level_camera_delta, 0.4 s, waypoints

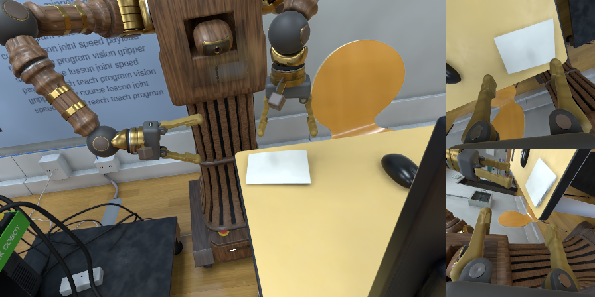R -113 372 543, 96 23 17, -22 97 -4, 100. L 99 354 520, 0 100 1, -99 0 17, 100. Camera 1207, -8 60 80, 99 13 0

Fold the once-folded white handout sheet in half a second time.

R500500500 L484567464
